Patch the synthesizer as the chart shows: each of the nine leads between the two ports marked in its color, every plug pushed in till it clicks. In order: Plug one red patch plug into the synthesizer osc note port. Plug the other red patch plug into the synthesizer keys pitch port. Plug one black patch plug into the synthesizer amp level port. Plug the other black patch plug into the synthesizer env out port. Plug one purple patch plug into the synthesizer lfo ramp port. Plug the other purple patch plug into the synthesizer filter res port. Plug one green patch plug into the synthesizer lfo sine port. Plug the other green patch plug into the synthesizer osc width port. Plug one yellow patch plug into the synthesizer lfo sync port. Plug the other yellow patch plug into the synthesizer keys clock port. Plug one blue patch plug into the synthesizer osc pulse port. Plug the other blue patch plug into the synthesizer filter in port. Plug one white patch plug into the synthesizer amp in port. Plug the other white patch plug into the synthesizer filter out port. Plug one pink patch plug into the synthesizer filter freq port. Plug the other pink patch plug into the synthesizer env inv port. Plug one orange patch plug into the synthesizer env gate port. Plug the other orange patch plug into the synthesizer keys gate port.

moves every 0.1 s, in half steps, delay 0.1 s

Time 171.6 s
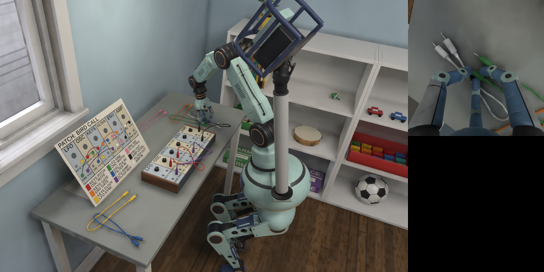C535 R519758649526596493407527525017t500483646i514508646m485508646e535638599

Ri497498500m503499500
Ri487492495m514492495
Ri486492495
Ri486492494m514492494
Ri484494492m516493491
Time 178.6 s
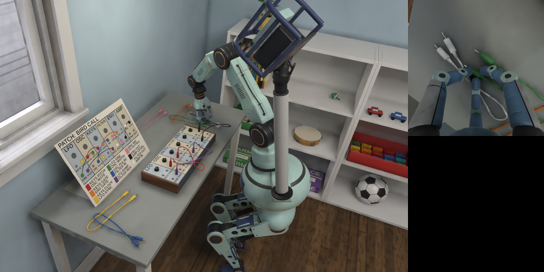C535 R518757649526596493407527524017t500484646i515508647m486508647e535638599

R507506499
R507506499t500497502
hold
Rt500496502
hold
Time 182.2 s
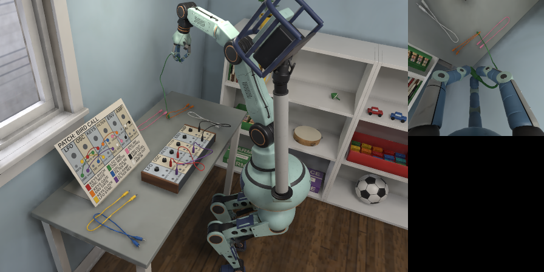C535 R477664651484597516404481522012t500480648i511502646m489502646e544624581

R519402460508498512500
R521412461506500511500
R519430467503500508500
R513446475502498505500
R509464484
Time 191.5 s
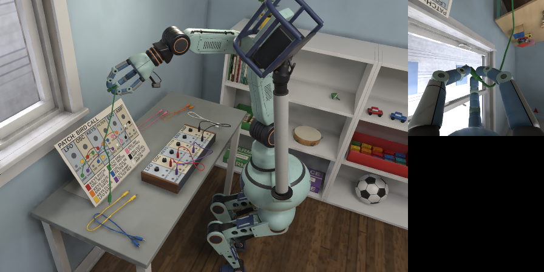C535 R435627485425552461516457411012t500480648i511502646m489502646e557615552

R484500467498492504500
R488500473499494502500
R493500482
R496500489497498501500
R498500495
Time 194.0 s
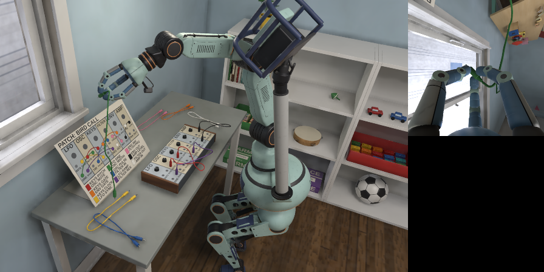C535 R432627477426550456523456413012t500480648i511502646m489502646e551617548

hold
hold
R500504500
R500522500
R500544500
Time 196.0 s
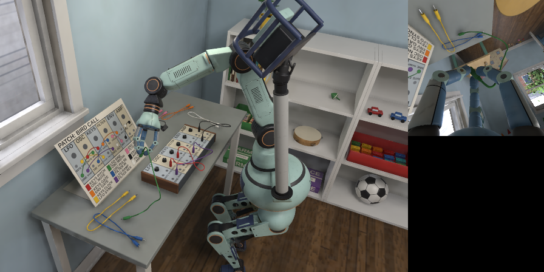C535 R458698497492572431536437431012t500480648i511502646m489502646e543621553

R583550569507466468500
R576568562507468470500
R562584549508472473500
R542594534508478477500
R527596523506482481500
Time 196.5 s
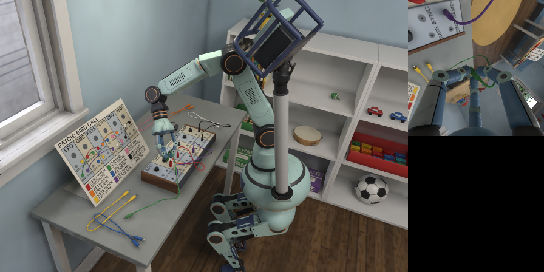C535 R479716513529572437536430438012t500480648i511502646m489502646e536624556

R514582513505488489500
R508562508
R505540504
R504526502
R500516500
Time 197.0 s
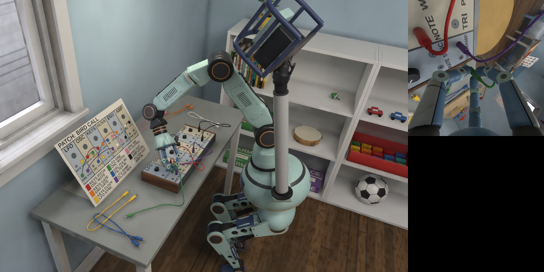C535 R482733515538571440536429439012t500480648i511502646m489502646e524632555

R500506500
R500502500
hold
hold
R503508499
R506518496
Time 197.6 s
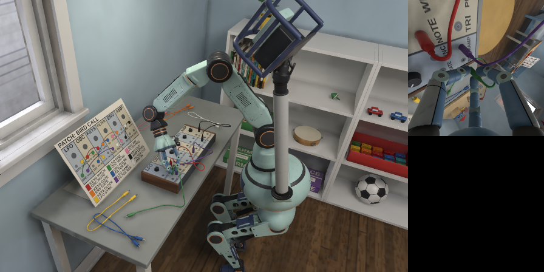C535 R482735515538571441536430439012t500480648i511502646m489502646e523633555

R503518497
R501514498
R500510500
R500508500
R500506500
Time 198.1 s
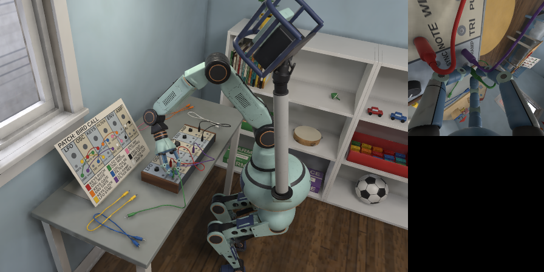C535 R483739515538571441536429439012t500480648i511502646m489502646e521634555

R500504500
hold
hold
hold
hold
hold
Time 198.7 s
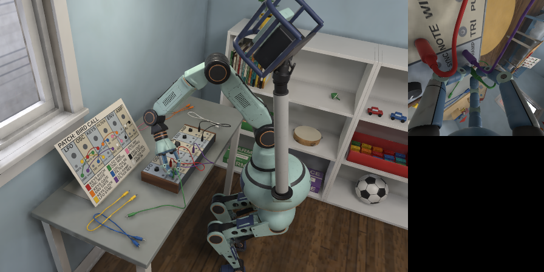C535 R483739515538571441536430439012t500480648i511503646m489502646e521635555

hold
hold
R499504502
R497506501
R497508501
R499508502
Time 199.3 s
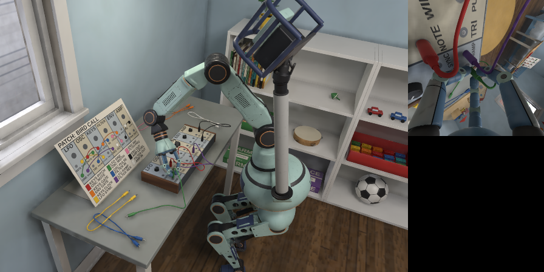C535 R483740515538571441536429439012t500481647i511503646m489502646e521635555

R500510500
hold
hold
hold
hold
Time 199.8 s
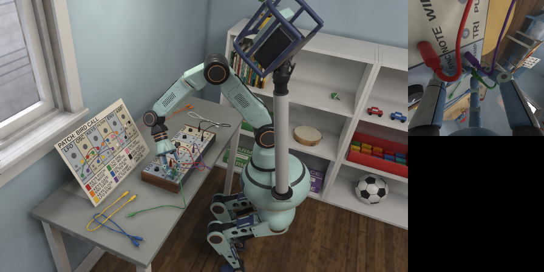C535 R483741515538571441536429439012t500481647i511504646m489503646e520635555

hold
hold
hold
hold
R500504500507500503500t500499499i507507500m493508501
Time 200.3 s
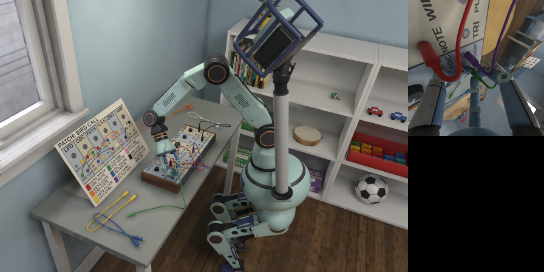C535 R483741515538571441536429439012t500481647i511504646m489503646e520635555

R501502498518500510500t500498499i509509500m491509501
R502498495532498521500i509508500m491510500
R503492493545498531500t500499500i505504500m495504500
R506490492554498537500i500500501m499500500
R506492492556498537500i498498500m502498500
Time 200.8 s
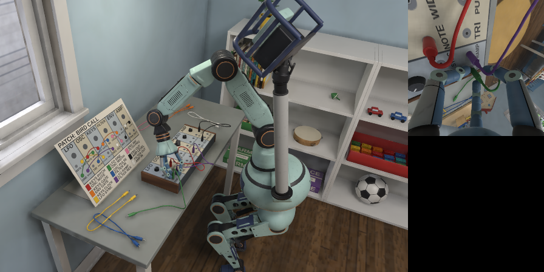C535 R483741515528587459544451425028t500479646i519512646m481512646e529628552

R504494491548500534500i498498500
R501494492540500528500
R501496494525500518500
R499498497513500510500
R500500500
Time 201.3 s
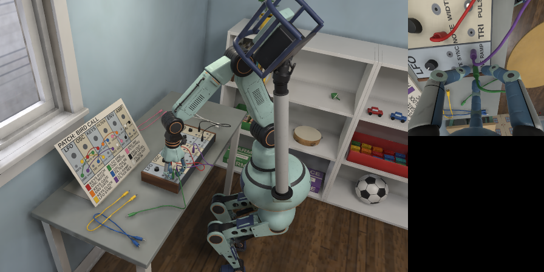C535 R483740514503600496552495415025t500479647i518510646m482511646e541622546

hold
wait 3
R502502501t500505500i496498500m503498500
R501502503
R501502503t500505500i496498500m503498500
Rt500505500i496497500m503498500
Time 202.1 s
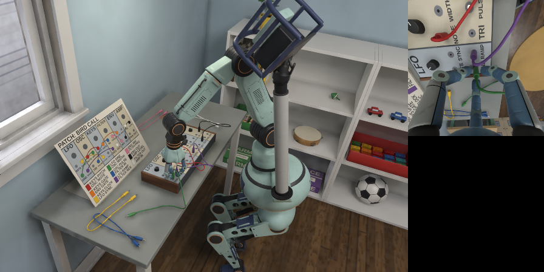C535 R483740514500600500552500415019t500483647i515509646m484509646e542621546

Rt500505500i496497500m503498500
Rt500505500i496497500m503498500
Rt500505500i496497500m504498500
Rt500500499i500500499
R500506500t500502499i497499499m501499500
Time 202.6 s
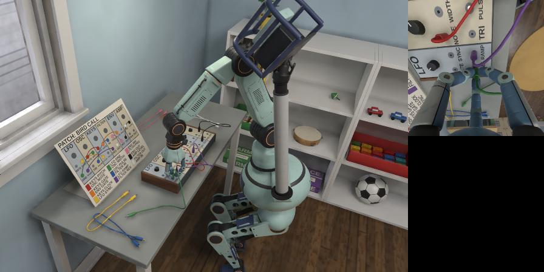C535 R483740515500600500552500415009t500489647i511506647m488507647e542621546

R500512500t500511494i487492492m511493493
R499514502t500519490i477487485m520488486
R499514502i478487484m521488485
R499516502t500519488i476485482m523487483
R500518500t500521487i474484480m525485481
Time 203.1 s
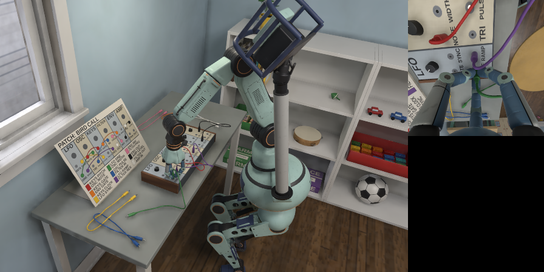C535 R483742515500600500552500415005t500491646i509506646m490506646e540622546

Rt500522486i473484479m526485480
hold
R500504500
R500500500
hold
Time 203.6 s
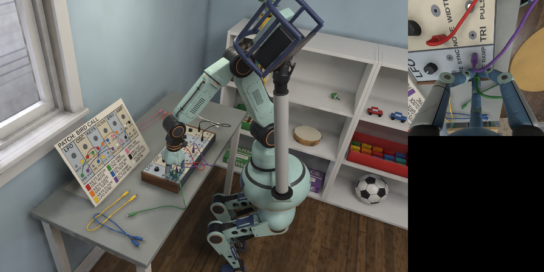C535 R483743515500600500552500415005t500491646i509506646m490506645e540622546

hold
R498498499t500511494i485491491m514492491
R498496499t500499500i499500500m501500500
R500486500t500498500i502501500m498501500
R500472500t500496500i503502500m497502500
R500454500i502501499
R501444498
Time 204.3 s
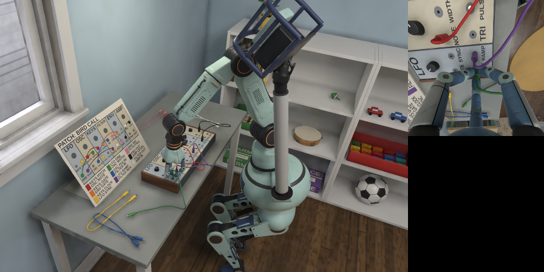C535 R483740515500600500552500415011t500488646i512507647m488508646e542621546

R498444495t500498500i501501500m499500500
R492446488502496501500t500498500i502501500
R484436476504482502500t500498500
R476424461505466502500m499500501
R465428441507450505500i501500501
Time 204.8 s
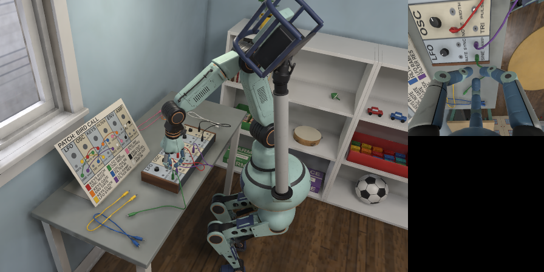C535 R481724512499600501557501418016t500484646i514508646m486508646e548618548

R454444421508436508500
R445468406509426510500
R443490401505422513500
R443510401503420514500
R443528405502418516500
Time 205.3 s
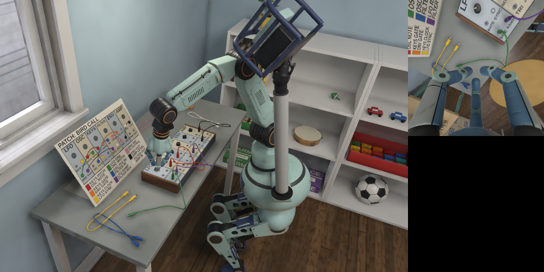C535 R468711491490599504593511465017t500484646i515509647m485508647e541623539

R448556418500422515500
R455580434498428514500
R465592456496438514500
R474596474495450511500
R482580486495468507500
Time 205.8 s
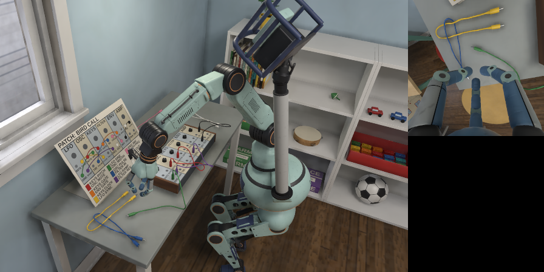C535 R455727471478597493592523532017t500484646i515509647m485508647e530633527

R487564490497482503500
R492542494
R495528498499498502500
R498514499
R500506500
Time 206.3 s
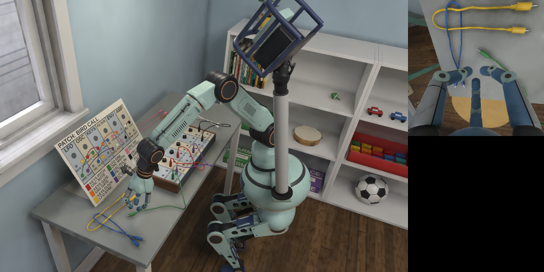C535 R451742468477596488585526546017t500484646i515509647m485508647e524639524

hold
hold
R491516511
R481532522500498500500
R480546526
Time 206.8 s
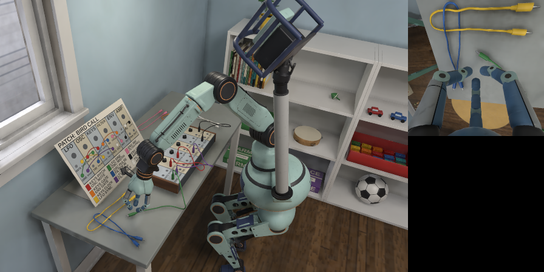C535 R450745470477596488585527546017t500484646i515509647m485508647e523639524

R484548521
R489548515
R495538507
R499528502
R500516500
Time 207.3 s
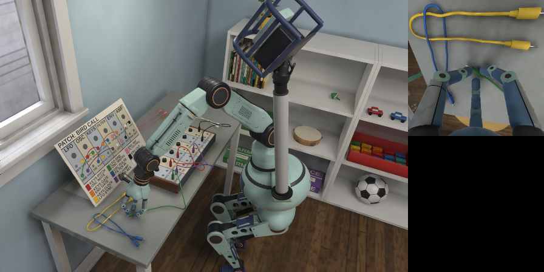C535 R447756474477596487584526547017t500484646i515509647m485508647e518645524

R500508500
Rt500499501
R502506501
hold
Rt500498501
hold
R500506500
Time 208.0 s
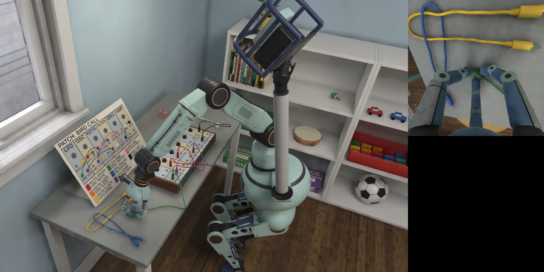C535 R447757474476596487584527547018t500484646i515509647m485508647e518645524

R498506499
R495506498t500499501
R495506498
R496506498
hold
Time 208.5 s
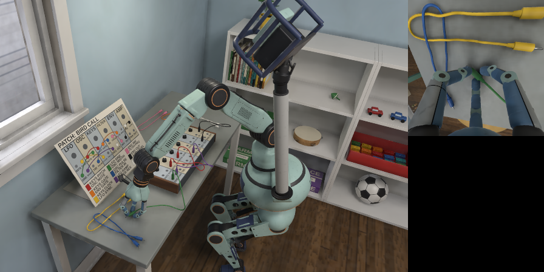C535 R446758473476596487584527547018t500483647i515509647m485508647e517646523

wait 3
Rt500498501
Ri499500499
Rm500500499
hold
Ri491495499m509495499
Ri487492495m514492495
Ri486492494m514492494
Ri484491491m516492491
Rt500500501i485493492
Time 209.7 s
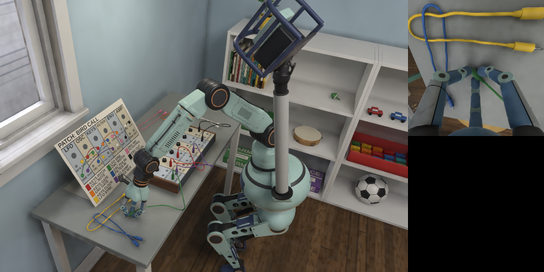C535 R446758473476596487584527547012t500482647i511505646m488505647e517646523

Rm516494492
Rt500502500i485496493m516495492
hold
hold
hold
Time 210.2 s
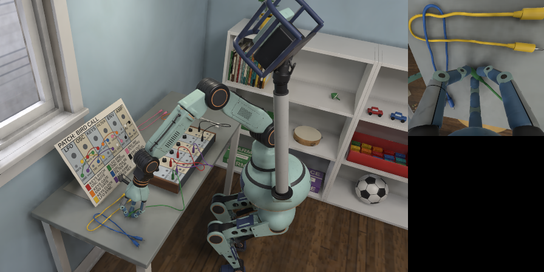C535 R446758473476596487584527547012t500481647i511504647m488504647e517646523

R514494508
R531480520502502496500
R549460532503510493500
R565446541506518487500
R575438548508528482500
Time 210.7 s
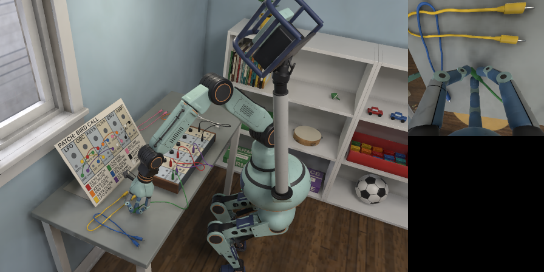C535 R452753477478597488586525544012t500481648i511503647m488503647e521640527

R581430555510536476500
R583430556510542472500
R583430556508546466500
R584428557505550463500
R582430558501550463500
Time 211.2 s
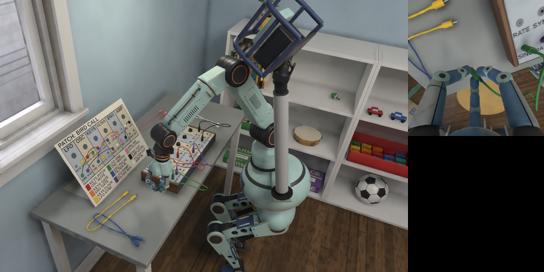C535 R474735492497600499599503513012t500481648i511503647m488503647e535627536

R580428561499552462500
R577430564495554461500
R557436579491554461500
R527444597488552462500
R486464607487550466500
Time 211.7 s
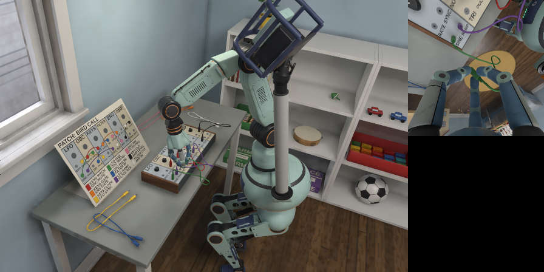C535 R496717509528595489589470466012t500481648i511503647m489503647e548618550

R452486610485548469500
R437516604483544473500
R437544595484540478500
R455570572485532485500
R477582547487524490500
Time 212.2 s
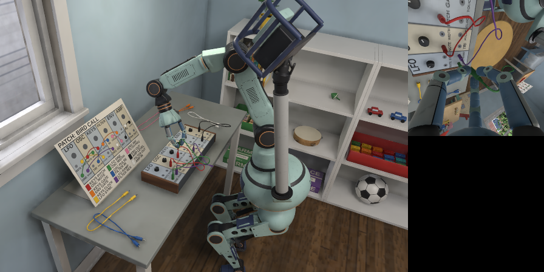C535 R485716536541582459556442441012t500481648i511503647m489503647e536624558

R493576525494514493500
R501562513499506497500
R502542505
R501526503
R502514501
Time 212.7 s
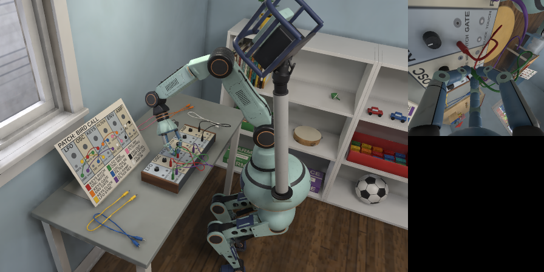C535 R483733543540576449545435439012t500481648i511503647m489503647e525632563

R500506500
hold
hold
R500500500
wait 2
R498508499501500498500
R497514501
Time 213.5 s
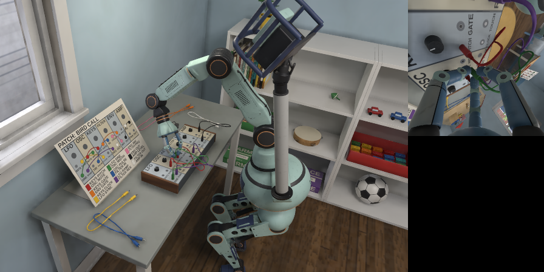C535 R483736543539577449546436438012t500481648i511503647m489503647e524633563

R497514501501500498500
R500512500
R500510500
R500508500
R500506500
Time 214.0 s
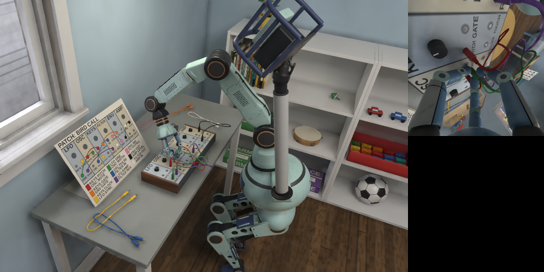C535 R483739543540576450545436438012t500481648i511503647m489503647e522635564

R500504500
hold
R500502500
hold
hold
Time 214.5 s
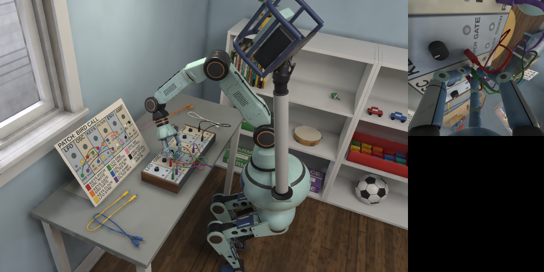C535 R483740543540576450545436438012t500481648i511503647m489503647e522635564

hold
R497502501
hold
R497502503
hold
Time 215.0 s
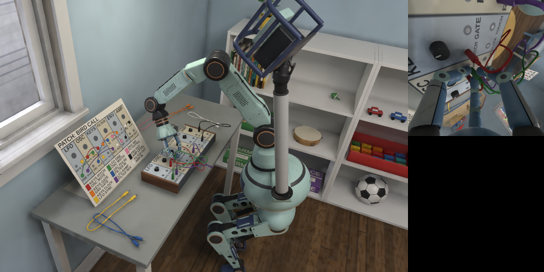C535 R482740543540576450545436438012t500481648i511503647m489503647e521635564

hold
R499502502
hold
hold
R500502500
